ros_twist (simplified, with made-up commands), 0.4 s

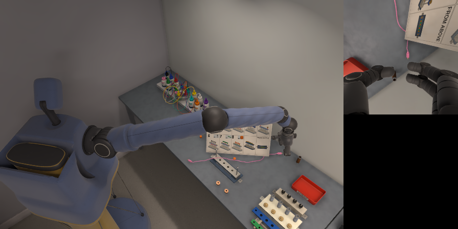R 433 -1184 144, 17 -12 -98, 98 15 15, 26, tips 0 -25 158, 15 24 160, -15 23 160. Base. Camera -585 -845 1402, 67 24 -70, 23 -97 -10

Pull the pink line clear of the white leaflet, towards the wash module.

twist: {linear: {x: -0.001, y: 0.000, z: -0.083}, angular: {x: 0.00, y: 0.00, z: 0.00}}
gripper: {position: 0.026}
thumb: {thumb_x: 0.000, thumb_y: 0.000, thumb_z: 0.000}
index: {index_x: 0.000, index_y: 0.000, index_z: 0.000}
middle: {middle_x: 0.000, middle_y: 0.000, middle_z: 0.000}
cmd_vel: {linear: {x: 0.000, y: 0.000}, angular: {z: 0.000}}
